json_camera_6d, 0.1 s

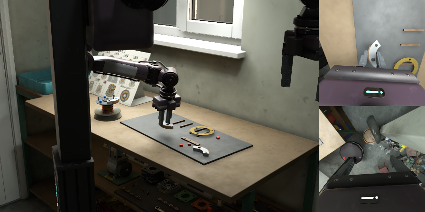R 316 -40 889, -1 95 31, 33 30 -90, 110. L 21 68 1709, -10 89 45, 83 -18 52, 24. Base. Camera 1466, 0 -95 -31
{"right": {"position": [0.316, -0.040, 0.889], "rotation": [0.945, -0.098, 0.314, 0.328, 0.297, -0.897], "gripper": 0.110}, "left": {"position": [0.021, 0.068, 1.709], "rotation": [-0.543, -0.426, 0.724, 0.834, -0.176, 0.523], "gripper": 0.024}, "base": [0.000, 0.000, 0.000]}

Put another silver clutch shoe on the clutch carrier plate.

{"right": {"position": [0.315, -0.039, 0.888], "rotation": [0.945, -0.099, 0.313, 0.328, 0.296, -0.897], "gripper": 0.110}, "left": {"position": [0.014, 0.036, 1.721], "rotation": [-0.539, -0.444, 0.716, 0.837, -0.185, 0.515], "gripper": 0.001}, "base": [0.000, 0.000, 0.000]}
